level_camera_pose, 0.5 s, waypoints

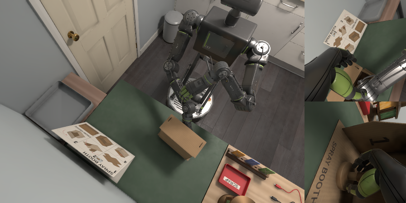R 224 1141 245, -47 83 -30, 52 -2 -85, 41, tips 15 19 124, 21 75 125, 3 75 125, -12 70 122, -29 73 110. L 224 850 425, -6 100 -6, 95 8 31, 73, tips 15 -3 124, 21 -91 125, 4 -90 126, -12 -91 122, -28 -93 108. Base. Camera 1177, 2 91 40, 100 -3 0
R556785311453583470552498415041t500500500i500500500m500500500r500500500l500500500 L556712356494600494595508531073t500500500i500500500m500500500r500500500l500500500 B500500500

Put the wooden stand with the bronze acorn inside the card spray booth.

R556785311453583470553498415064t500484500i500516500m500515500r500521500l501519498 Lm500499500r500501500l500500501
